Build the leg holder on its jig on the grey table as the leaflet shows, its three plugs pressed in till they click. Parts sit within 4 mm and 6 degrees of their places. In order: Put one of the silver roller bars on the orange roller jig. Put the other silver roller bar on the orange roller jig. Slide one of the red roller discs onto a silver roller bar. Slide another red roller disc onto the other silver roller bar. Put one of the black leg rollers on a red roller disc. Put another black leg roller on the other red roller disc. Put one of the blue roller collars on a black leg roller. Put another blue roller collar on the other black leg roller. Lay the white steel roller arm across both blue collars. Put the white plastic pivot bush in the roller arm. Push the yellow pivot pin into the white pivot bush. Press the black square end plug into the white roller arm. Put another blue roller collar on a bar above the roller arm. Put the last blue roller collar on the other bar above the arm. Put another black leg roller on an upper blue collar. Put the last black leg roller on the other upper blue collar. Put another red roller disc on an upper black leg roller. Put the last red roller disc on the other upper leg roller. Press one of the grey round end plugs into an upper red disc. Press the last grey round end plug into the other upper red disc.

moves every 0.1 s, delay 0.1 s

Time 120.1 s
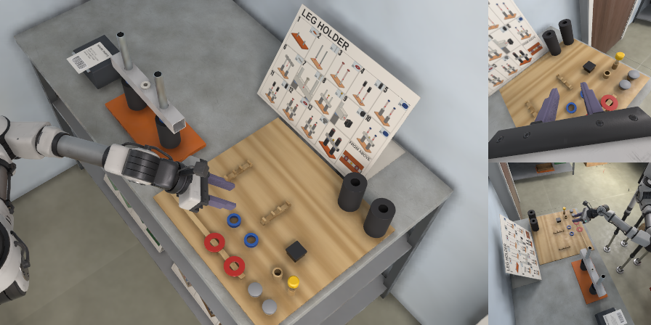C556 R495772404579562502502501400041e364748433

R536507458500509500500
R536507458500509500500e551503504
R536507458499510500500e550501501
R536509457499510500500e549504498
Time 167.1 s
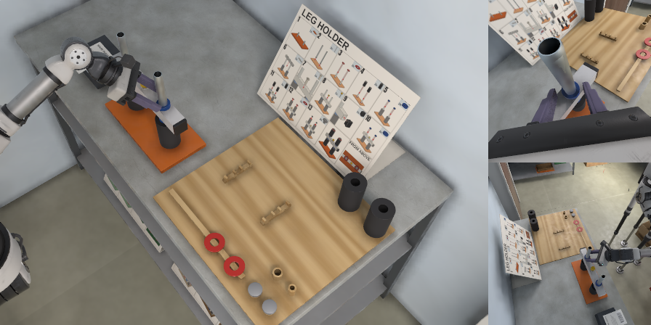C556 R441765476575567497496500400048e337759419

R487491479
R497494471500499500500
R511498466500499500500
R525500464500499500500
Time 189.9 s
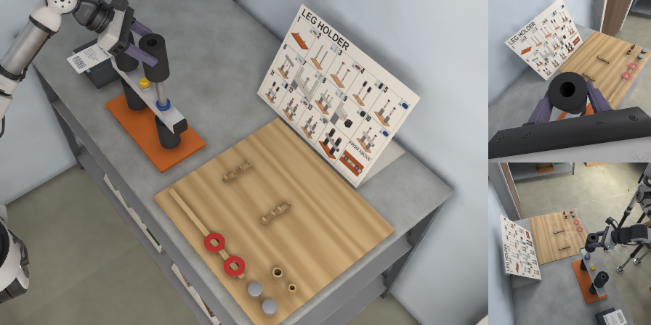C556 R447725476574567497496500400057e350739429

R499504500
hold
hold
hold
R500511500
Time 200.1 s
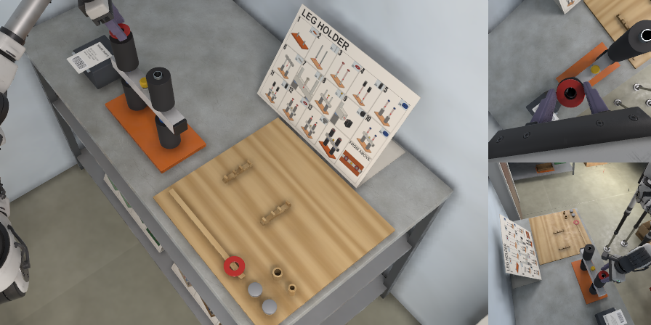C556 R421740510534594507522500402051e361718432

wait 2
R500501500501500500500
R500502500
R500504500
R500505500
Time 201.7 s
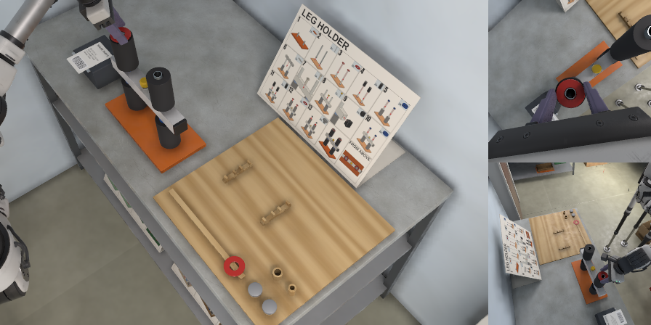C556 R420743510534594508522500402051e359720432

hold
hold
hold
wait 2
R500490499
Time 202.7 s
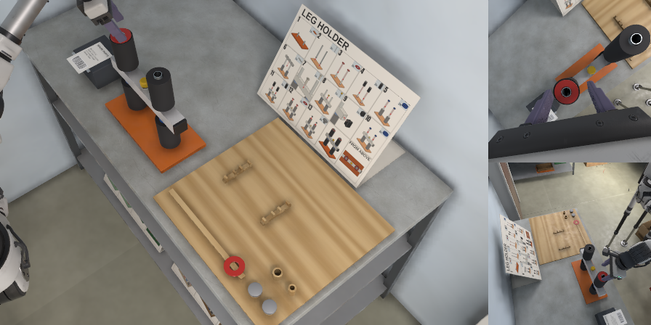C556 R421735504534594508521501402064e357717430

R508501451499502500500
R511509446499502500500
R514513446499503500503
R515517448499503500500
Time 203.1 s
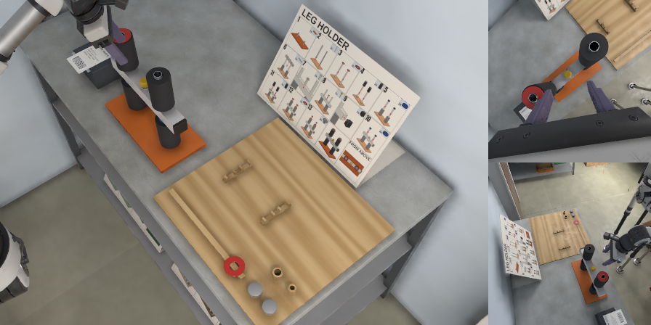C556 R426738483534594507518501402064e345723427

R517519449499503500500
R519521450499503500500
R520522451
R521523452499502500500
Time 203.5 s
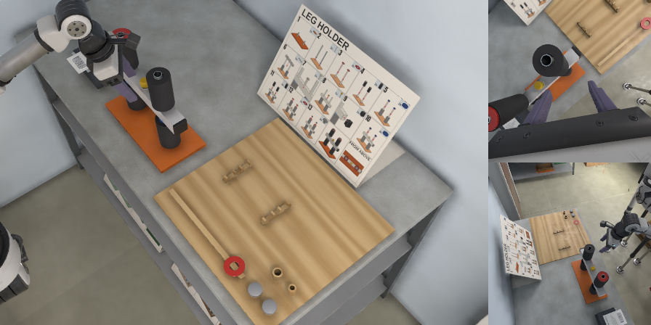C556 R434746462534594506515501401067e340729424

R522524453499503500500
R524524454499503500500
R525525455499503500500
R526525456499503499500e512514506
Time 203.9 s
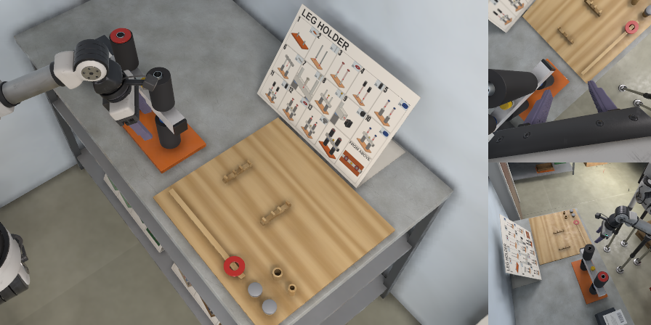C556 R444756442534594504511500401067e341733425

R527525457500503499500e518515508
R528525458500503500500e520510509
R529525459e524507511
R529525459499502500500
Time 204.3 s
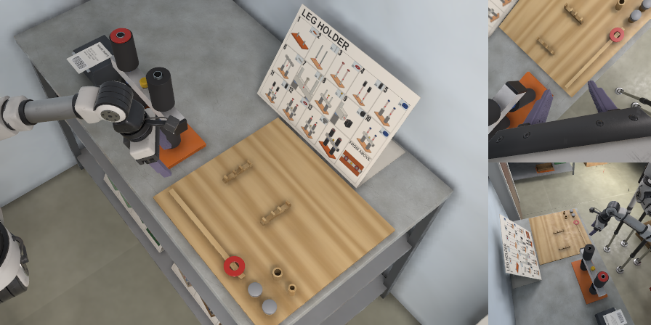C556 R456767424534594503507500400067e350738429

R530526460499503500500
R531524462500503500500
R531526461500503500500
R532526462500503500500
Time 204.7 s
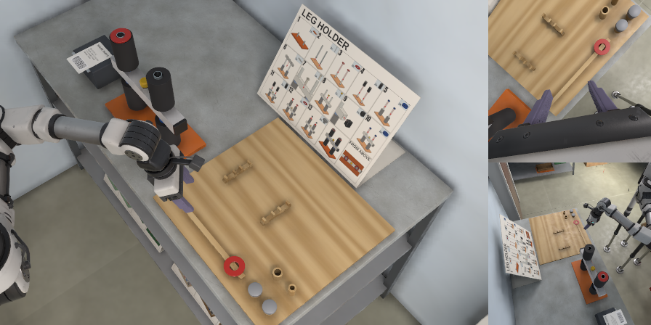C556 R469778407534594501503500400067e365740434

R533526463500503499500e544512505
R533527464500503499500e546515502
R532528464
R531530467500502500500
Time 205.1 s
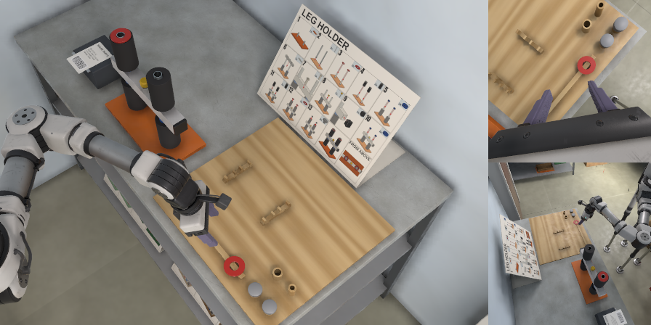C556 R483790392534594500499500400067e385745435

R528531471500503500500
R519529479
R510523489
R504513497
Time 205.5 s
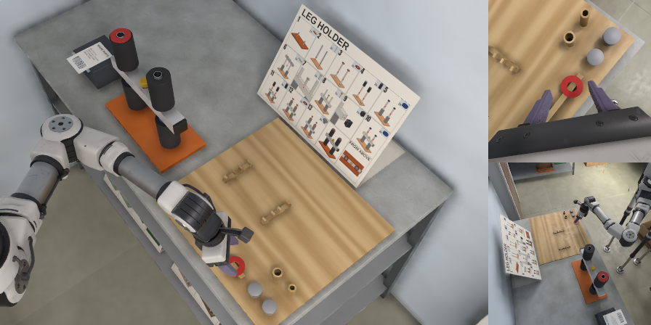C556 R492802383534594499497500400067e397751433

hold
R500500500
R499500500500501500500
R500500500
hold
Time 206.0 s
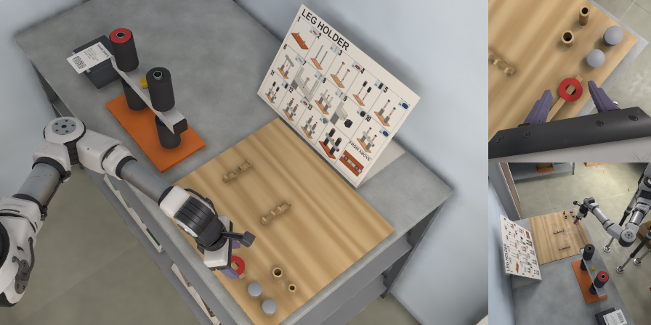C556 R492803382534594499496500400067e397751433

R500501500
R501507501
R502513501
R502516500
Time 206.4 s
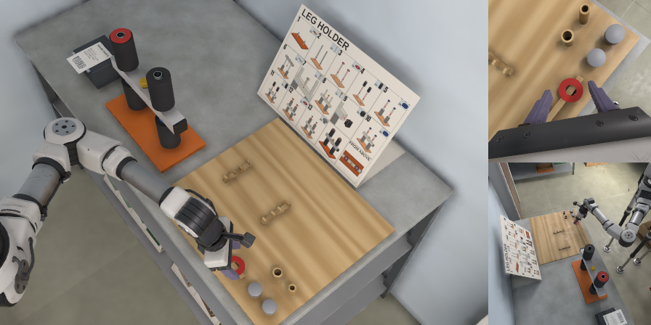C556 R492806383534594499496500400067e397753433

R501515500
R500510500
hold
hold
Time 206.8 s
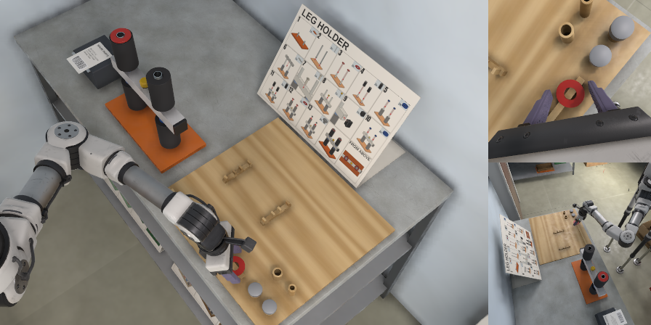C556 R493810383534594499496500400067e397755432

R500500500500500499474
hold
hold
hold
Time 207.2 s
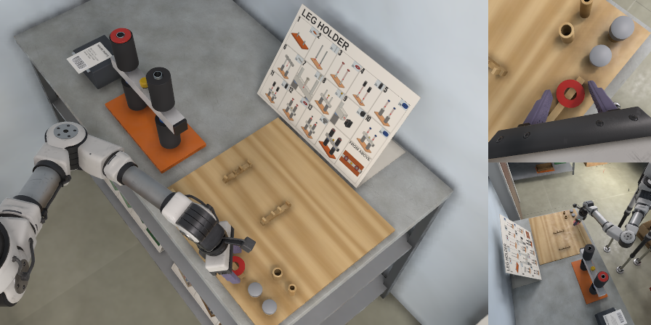C556 R493810383535594499496500400063e396755432

hold
hold
hold
hold
R500488502
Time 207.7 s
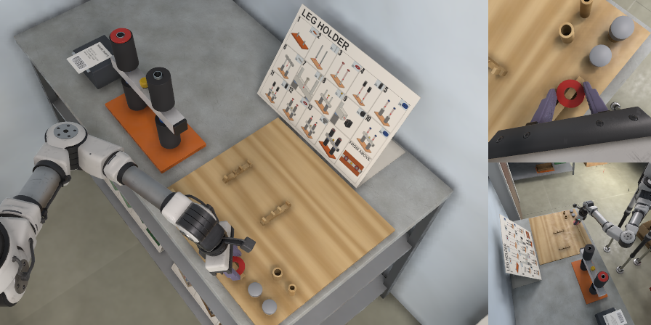C556 R493810383535594499496500400050e396755432

R498477504
R494468513
R489465524
R485464533
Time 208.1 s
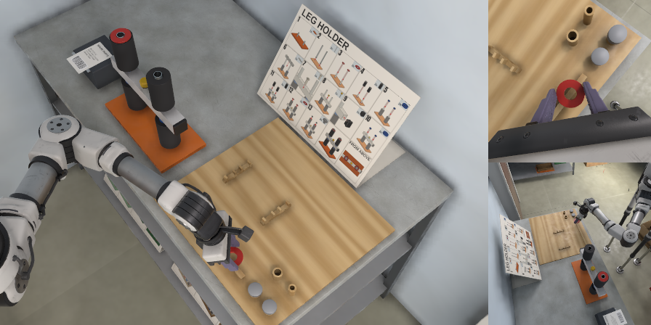C556 R490798388535594499496500400050e392748434

R482465537e469486503
R482466539e468486502
R481467539e471485500
R481467539
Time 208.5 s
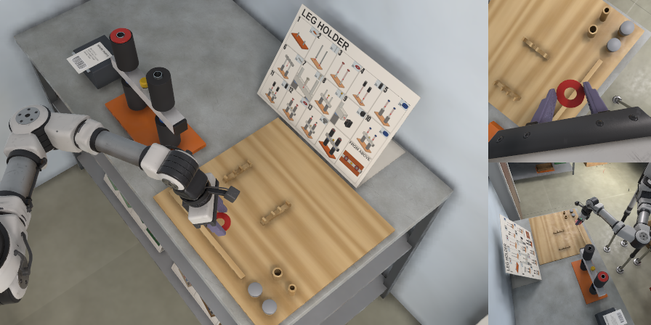C556 R482783404535594499496500400050e378742435

R481467540
R481467540500499501500
R482467540
R481467539
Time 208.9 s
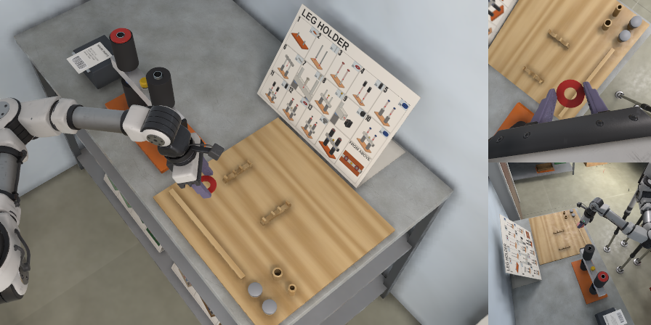C556 R474769421534594499497500400050e367735435

R481467539500500500500
R481467540
R481467540
R481468540
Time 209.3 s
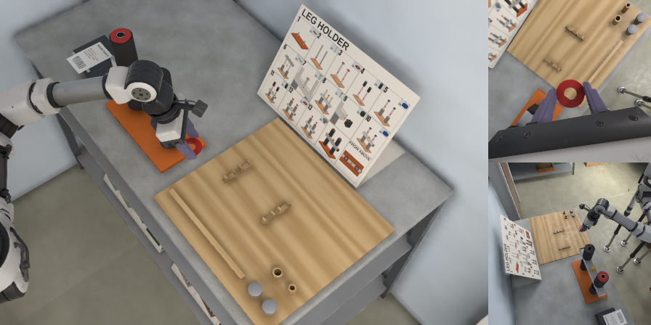C556 R466754438534594498497499400050e361729433

R480469541
R480470542
R480472543
R479475544e500492499
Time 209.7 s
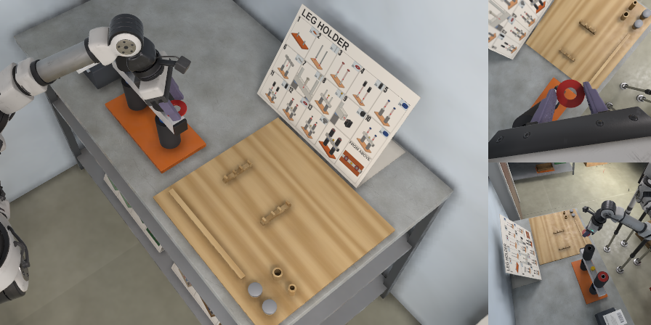C556 R457742456534594498497499400050e359723432

R479479544e501492499
R481489540
R484498534
R489508523
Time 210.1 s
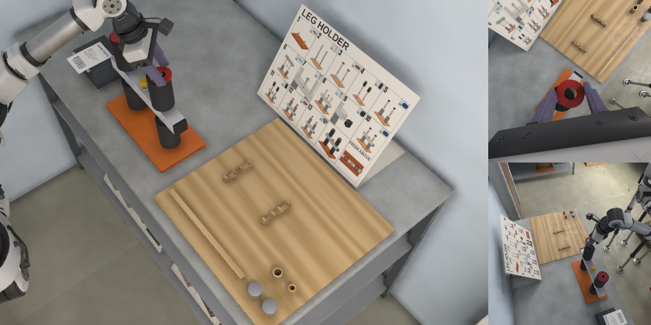C556 R449736473535594498497499400050e359721432

R494512513
R498509505
hold
hold
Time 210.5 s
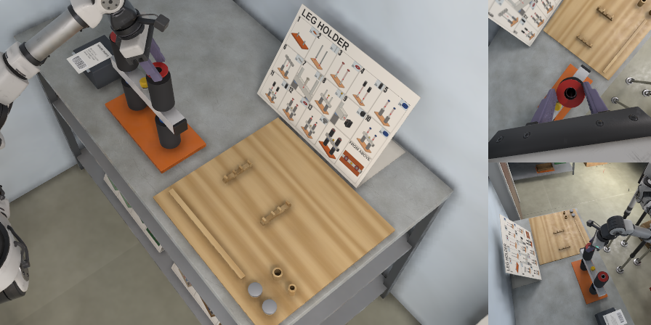C556 R447739476534594499497500400050e359723432

R500501500
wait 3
R500499500
R500500500500500499500
R500502499
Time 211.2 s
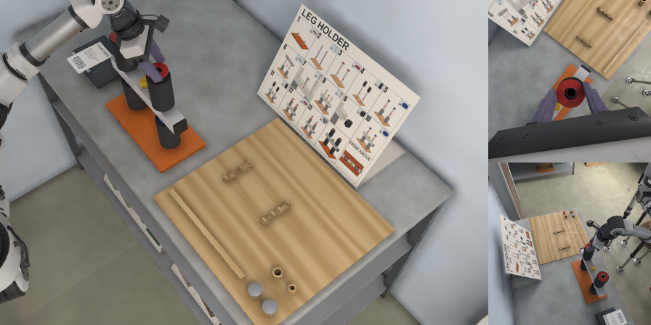C556 R447740476534594499497500400050e359723432

R499505500
R499505500
R500505500
R500505500
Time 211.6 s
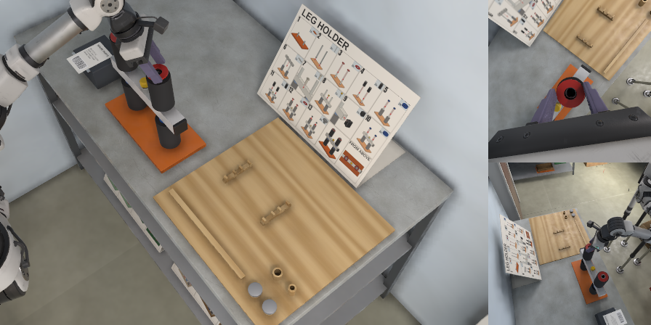C556 R447741476535594499497500400050e358724432

R500504500
hold
hold
R500500500
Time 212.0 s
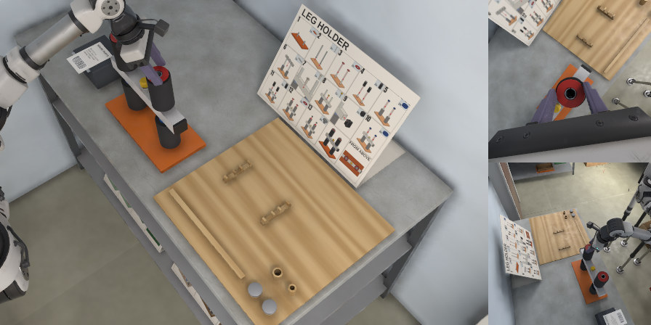C556 R447743476535594499497500400050e358725432

hold
R500500500500500500514
hold
hold
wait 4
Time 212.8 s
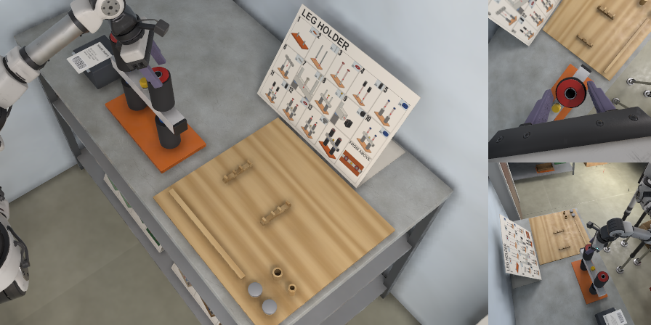C556 R447743476535594499497500400064e358725432

hold
R500490499
R502481497
R506481488
R511488478
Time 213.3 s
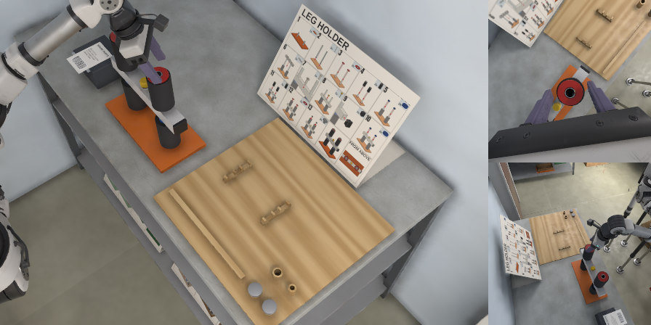C556 R448737474535594499497500400064e359722432

R518497467500501500500
R524505458
R526513453500501501500
R525517453500501500484
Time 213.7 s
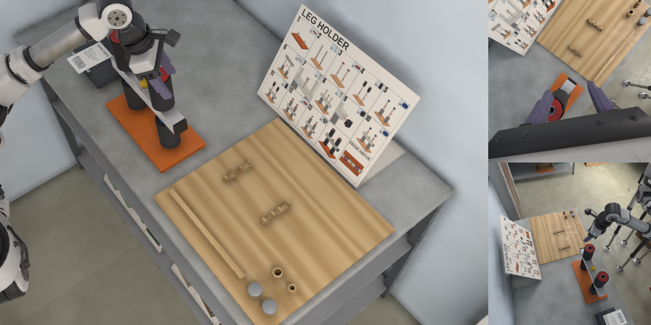C556 R457738457535594499496500400064e360722432

R525520454500501500500
R525522455e511512504
R524524456499501500500
R524524456499502500500
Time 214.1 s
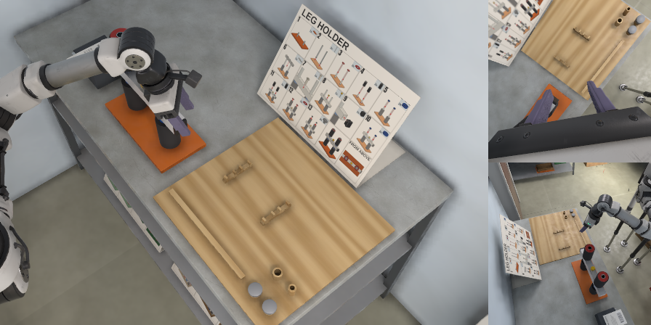C556 R468747438534594499495500400053e364726434

R524524456
R524525456500501500500
R524526457500501500500
R524525457
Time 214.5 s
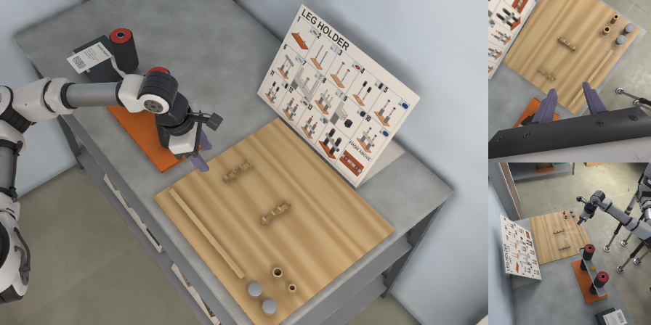C556 R478758419534594498493500400048e373728435

R524525456500501500500
R524525456
R524525457500501500500
R524525457e537509499
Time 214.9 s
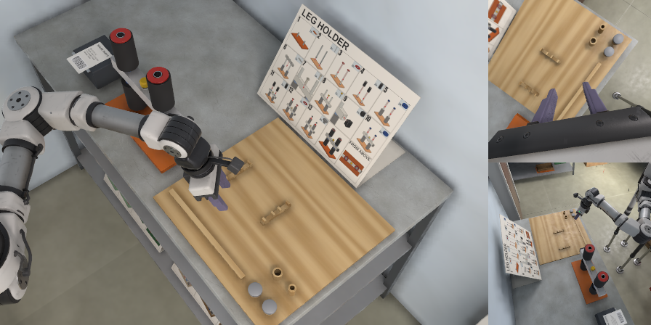C556 R489769401534594498492500400048e387729436

R524524456500501500500e540510497
R524524456500502500500
R524524456
R523525456
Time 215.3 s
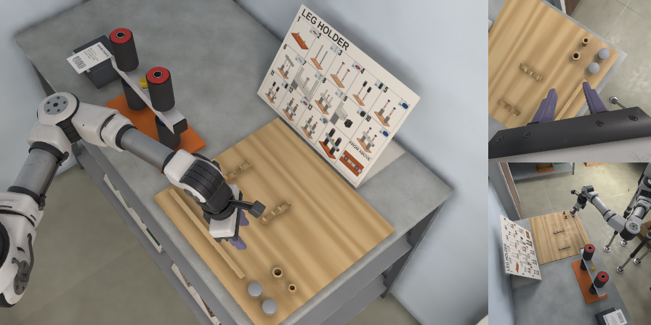C556 R499779382533594497490501401048e405733434

R523524456499501499500
R523525456
R522528459500501500500
R519529464500501500500
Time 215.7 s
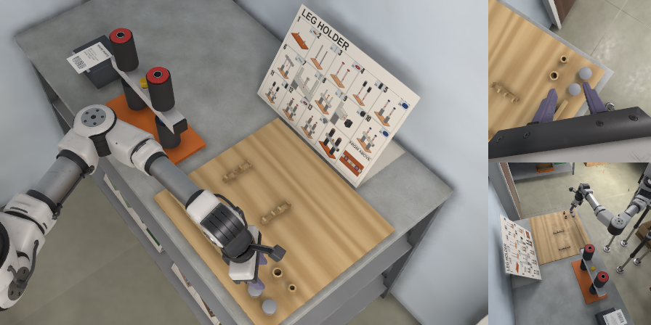C556 R509791364533594496489500401048e423737427

R512527476
R506523487
R502513496
hold
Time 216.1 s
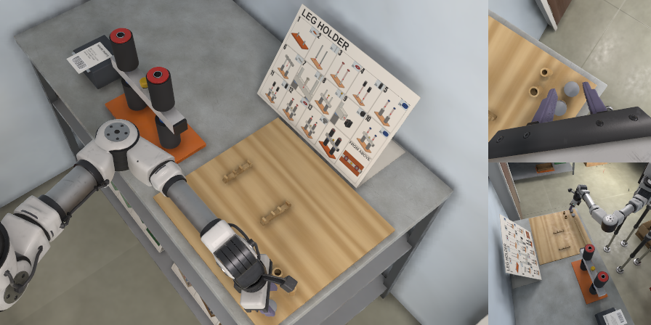C556 R513800357534594496488500401048e430742423

hold
R500500500
R500501500
R502507500500501500500
R503513499
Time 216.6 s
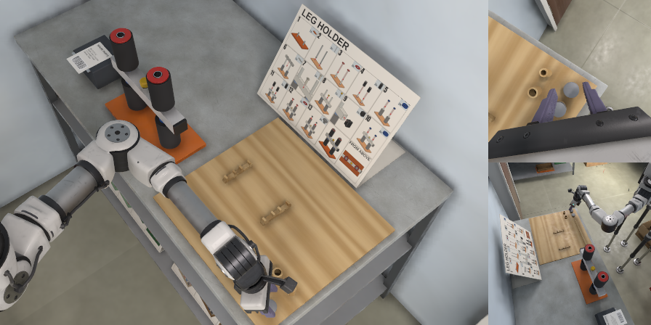C556 R513800357534594496488500401048e429743423

R502517499
R501516500
R500510501
hold
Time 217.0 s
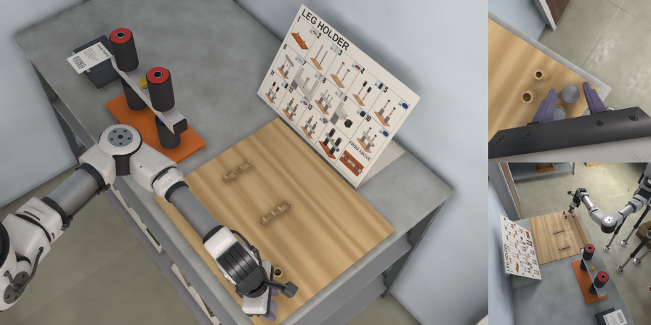C556 R513807356533594496487500401048e430746422

hold
R500499500500500500475
hold
hold
hold
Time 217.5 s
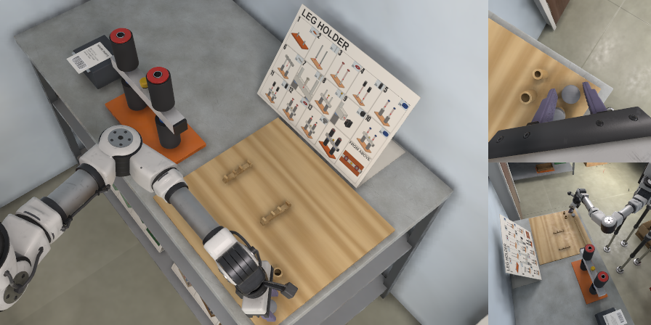C556 R513807357534594496487500401041e430746422

hold
hold
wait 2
R500489500
R499477501
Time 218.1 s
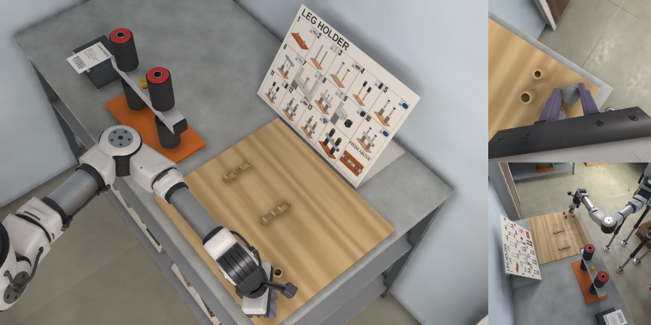C556 R513807357533594496487500401033e430745423

R494470508500499500500
R488468516500498500500
R481467526500497500500
R475467535500497500500e464486517
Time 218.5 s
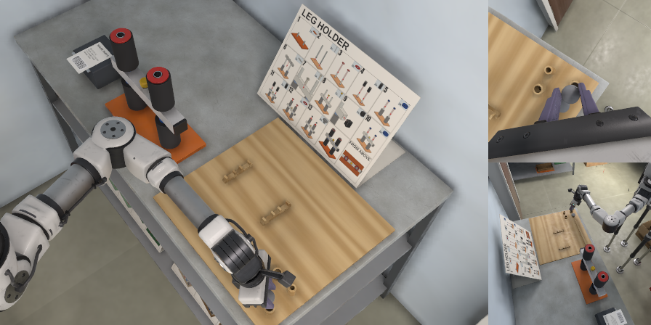C556 R510794361534594496489500401033e423738427

R472468540500497500500e456489518
R472470542500497500500
R472471542500497501500
R472472543500496501500
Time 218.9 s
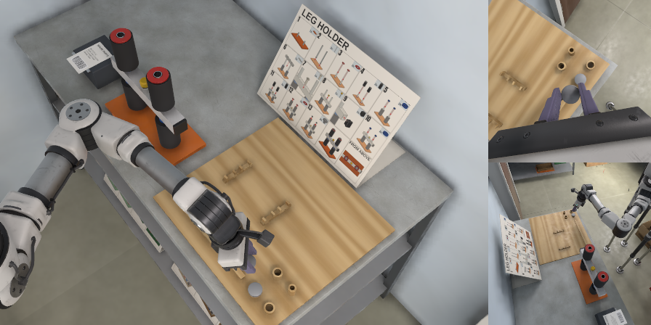C556 R498780378535594498494500400033e403733434

R472473543
R472473544500497500500
R472474544500496500500
R472474544500496501500
